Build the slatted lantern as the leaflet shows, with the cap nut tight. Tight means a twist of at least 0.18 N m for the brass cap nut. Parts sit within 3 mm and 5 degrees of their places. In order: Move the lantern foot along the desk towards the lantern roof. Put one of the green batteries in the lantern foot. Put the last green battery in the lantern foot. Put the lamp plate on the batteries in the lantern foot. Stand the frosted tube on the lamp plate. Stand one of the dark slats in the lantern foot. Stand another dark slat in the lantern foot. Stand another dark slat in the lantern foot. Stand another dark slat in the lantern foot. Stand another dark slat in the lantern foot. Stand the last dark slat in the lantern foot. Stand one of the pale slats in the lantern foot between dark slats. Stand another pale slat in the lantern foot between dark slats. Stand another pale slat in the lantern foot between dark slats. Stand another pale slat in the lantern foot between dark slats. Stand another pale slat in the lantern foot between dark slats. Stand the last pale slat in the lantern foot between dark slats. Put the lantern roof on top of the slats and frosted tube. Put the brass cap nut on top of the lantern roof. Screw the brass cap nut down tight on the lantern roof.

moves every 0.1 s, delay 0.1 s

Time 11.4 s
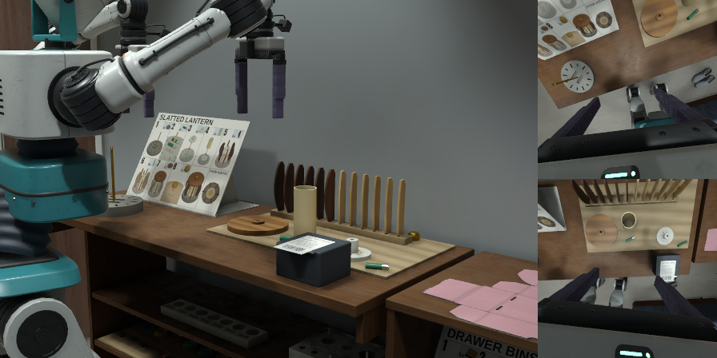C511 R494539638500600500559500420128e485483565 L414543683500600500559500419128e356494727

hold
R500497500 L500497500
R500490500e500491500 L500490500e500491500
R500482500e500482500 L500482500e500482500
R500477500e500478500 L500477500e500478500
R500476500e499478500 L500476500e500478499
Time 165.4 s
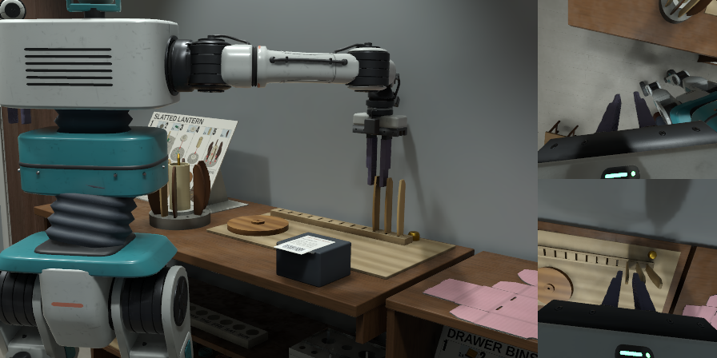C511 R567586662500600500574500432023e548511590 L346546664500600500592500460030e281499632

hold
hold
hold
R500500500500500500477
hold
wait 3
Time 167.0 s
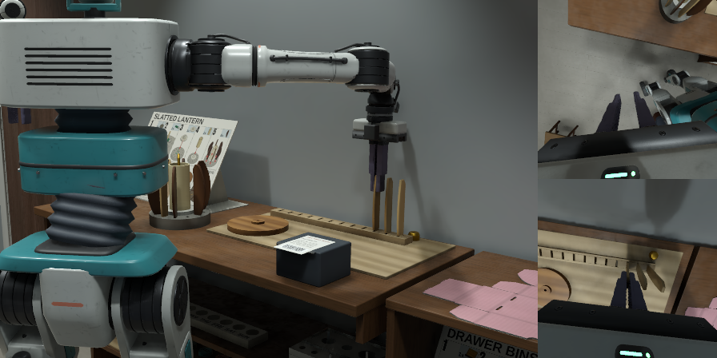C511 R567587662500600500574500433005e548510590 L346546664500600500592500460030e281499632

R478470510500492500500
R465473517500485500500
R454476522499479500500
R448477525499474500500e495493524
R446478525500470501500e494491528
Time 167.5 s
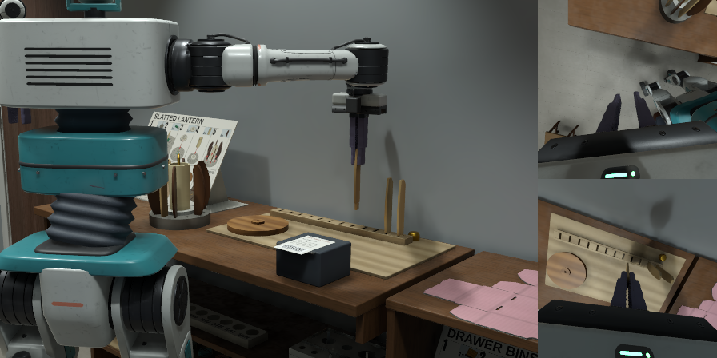C511 R552571669501600500586500450005e547508594 L346546664500600500592500460030e281499632

R446479525500468501500
R446479525500466500500
R446478525500464500500
R446478526500462501500
R446478526500460501500e480487538
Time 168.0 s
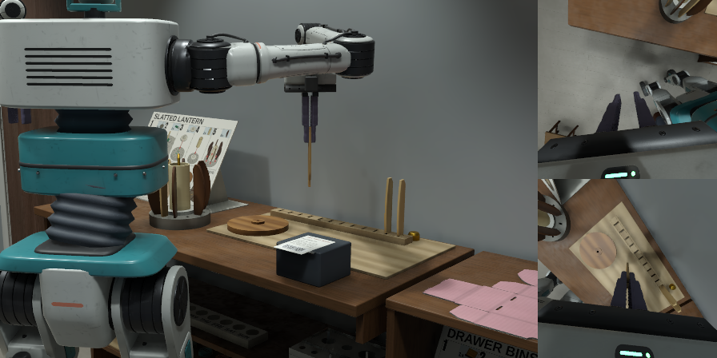C511 R523559683501600500599499511005e542504612 L346546664500600500592500460030e281499633

R446479525500459500500
R447479525500459500500
R447479525500459501500
R447478526501458501500
R446478526501458500500e460485534
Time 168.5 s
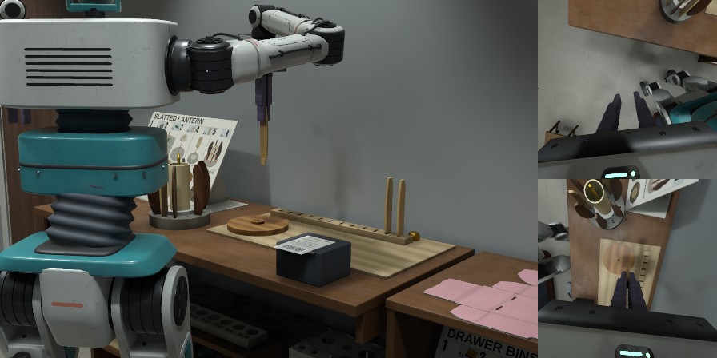C511 R493547697500600499563501578005e528498634 L346546664500600500592500460030e281499633

R445481526501459500500e455485533
R445485526501460500500e452487529
R448490525501463500500
R453496523501467500500
R461505519501472500500
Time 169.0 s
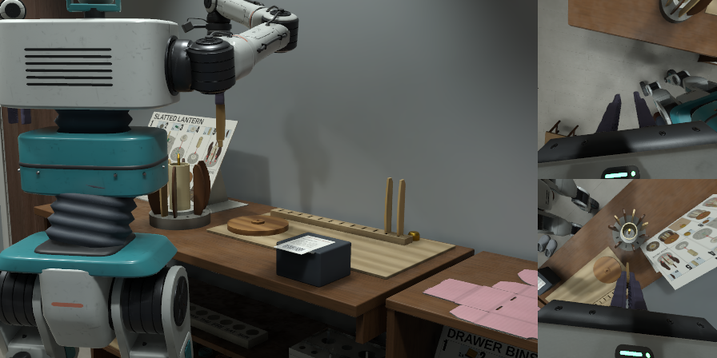C511 R463538712500600499491501600005e502491651 L346546664500600500592500460030e281499633

R470514515501477500500
R479526511501479501500
R485537508501479501500
R491548505500477500500
R496555503500475500500e504526502
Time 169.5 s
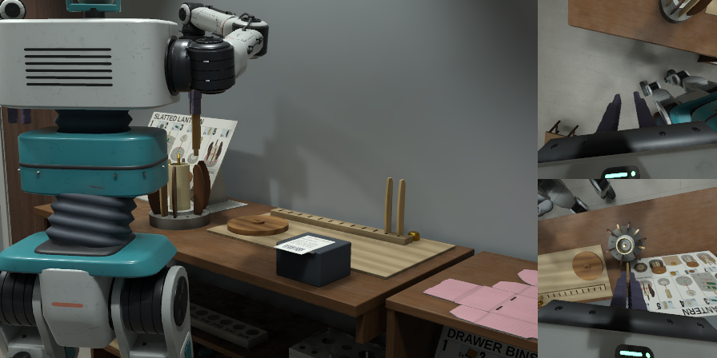C511 R447548719500600500447500585005e488496658 L346546664500600500592500460030e281499633

R498557501501476501500e507526502
R500554500501480501500e508527500
R501544500500487500500e503523499
R500531500500493500500e501515499
R500516500
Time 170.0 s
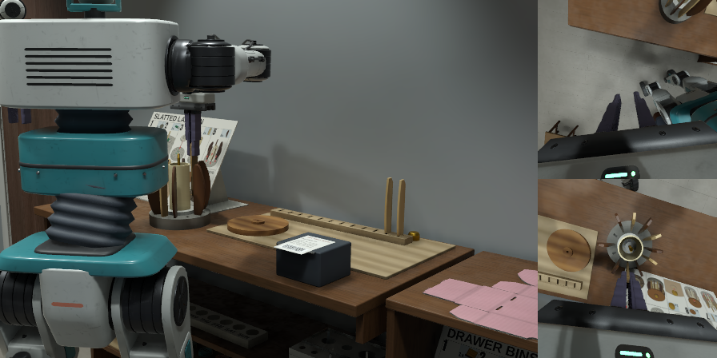C511 R446577720500600500419500558005e489510658 L346546664500600500592500460030e281499632

hold
hold
hold
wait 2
R500501500
R500503500
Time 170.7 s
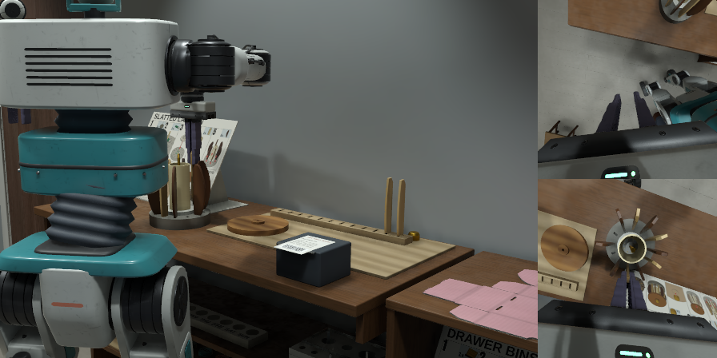C511 R446581720500600500417500556005e489512658 L346546664500600500592500460030e281499632

R500506500
R500508500
R500510500
R500511500
R500511499
